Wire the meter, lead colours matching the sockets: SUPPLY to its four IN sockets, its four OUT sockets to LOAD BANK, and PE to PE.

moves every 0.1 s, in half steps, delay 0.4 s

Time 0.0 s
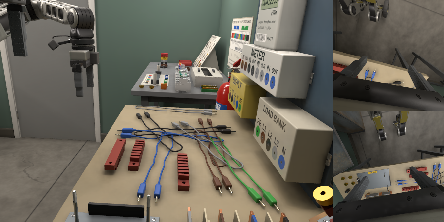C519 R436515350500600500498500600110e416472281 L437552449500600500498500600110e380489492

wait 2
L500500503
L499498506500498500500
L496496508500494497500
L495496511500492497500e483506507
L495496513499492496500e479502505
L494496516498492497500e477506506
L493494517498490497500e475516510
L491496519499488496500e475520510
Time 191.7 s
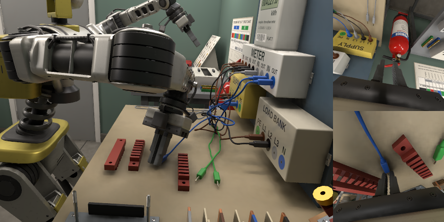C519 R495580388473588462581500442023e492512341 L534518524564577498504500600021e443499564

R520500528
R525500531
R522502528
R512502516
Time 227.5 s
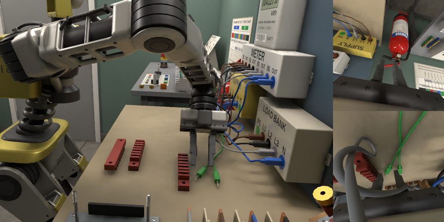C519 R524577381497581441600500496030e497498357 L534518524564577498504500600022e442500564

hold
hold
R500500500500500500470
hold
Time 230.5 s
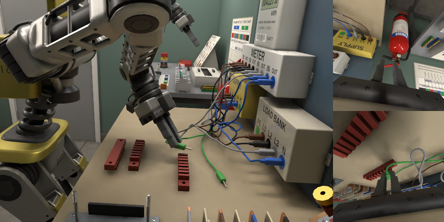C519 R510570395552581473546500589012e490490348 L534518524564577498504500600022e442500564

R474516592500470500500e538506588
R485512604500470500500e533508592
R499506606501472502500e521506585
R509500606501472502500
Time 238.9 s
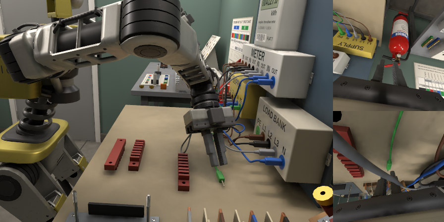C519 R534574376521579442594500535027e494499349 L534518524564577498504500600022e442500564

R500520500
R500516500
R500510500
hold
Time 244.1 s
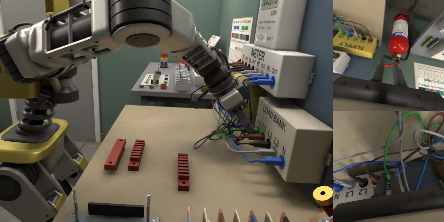C519 R558563405561579497504501600012e492495347 L533518524565576498504500600022e442500564

hold
hold
R500502500500500500510
R498502501500500500509
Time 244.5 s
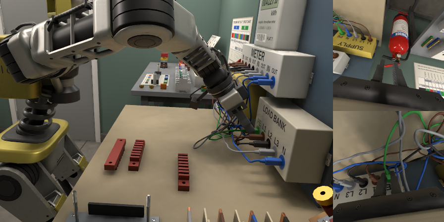C519 R558563405562578497504500600012e492495347 L534518524564577498503500600022e442500564

hold
hold
R500498500e498492501
R483484500e490480497
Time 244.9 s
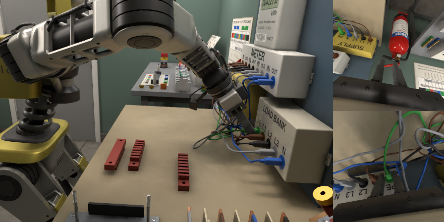C519 R558563405562578497504500600022e492496346 L534518524564577498504500600022e442500564

R464468501e482478486
R443464496e474478474
R428468488e468478469
R413474481e461482459
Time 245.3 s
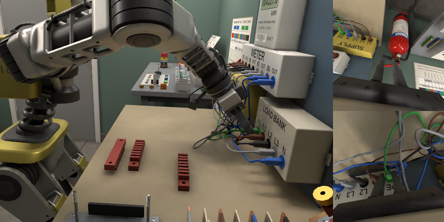C519 R557562405563578497504500600021e491495346 L534518524564577498504500600022e442500564

R402476476e455486454
R401468477e453484457
R406456485e454480466
R431434503e461466486
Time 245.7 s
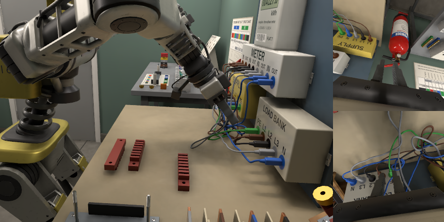C519 R546556404563578498504500600021e486490342 L534518524564577498504500600022e442500564

R458412517e470454506
R478400531500500503500e481448521
R487400541e489448533
R493404552e496448547
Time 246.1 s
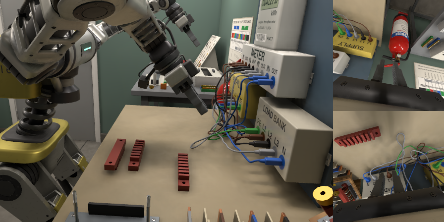C519 R523547399563578498504500600021e476487333 L534518524564577498504500600022e442500564

R495410562e502448558
R500420573e508450570
R503428581e511454578
R504432585e512460582
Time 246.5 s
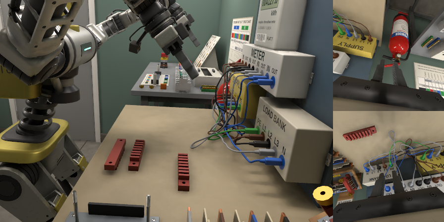C519 R519526406562578498504500600021e471476336 L534518524564577498504500600022e442500564

R503438584e509466582
R501450568e503476567
R502464548e499484547
R502482523
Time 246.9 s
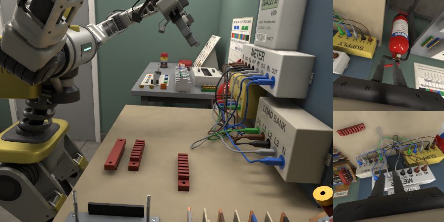C519 R519508423562579497504500600021e472465351 L534518524564577498503500600022e442500564

R500496507
hold
R502500499
hold
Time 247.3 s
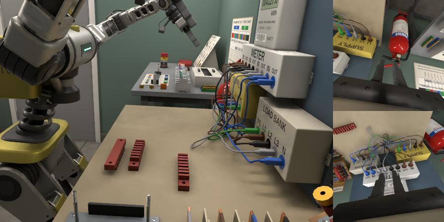C519 R519498436562579497504500600021e473460366 L534518524564577498503500600022e442500564

hold
hold
hold
hold
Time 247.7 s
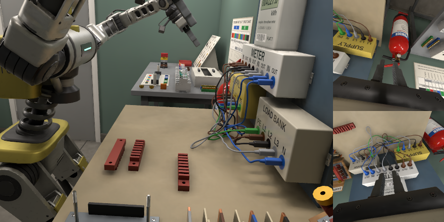C519 R519498436562578498504500600021e473459367 L534518524564577498504500600022e442500564

hold
hold
hold
hold
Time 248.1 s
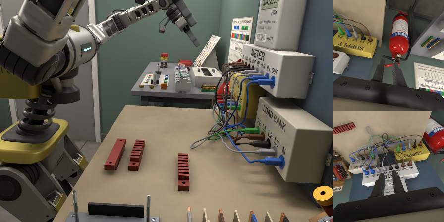C519 R519498436562578498504500600021e473459366 L534518524564577498504500600022e442500564

done
